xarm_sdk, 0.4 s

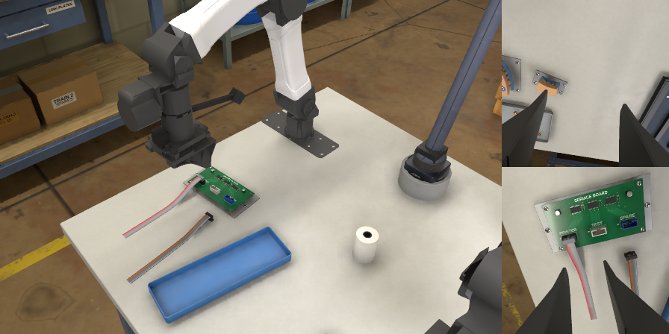R 351 -297 95, 1 1 -100, -4 100 1, 37. L 399 296 126, 3 -1 -100, 3 100 -1, 75. Camera 775 330 742, -49 -56 -67, -74 67 -2
right.set_servo_cartesian([350.5, -296.8, 95.4, 179.7, 0.6, -177.7])
right.set_gripper_position(420)
left.set_servo_cartesian([399.4, 295.9, 126.3, -179.6, 1.9, 178.1])
left.set_gripper_position(850)

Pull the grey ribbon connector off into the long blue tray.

right.set_servo_cartesian([328.3, -297.8, 71.1, 179.9, 1.3, -175.5])
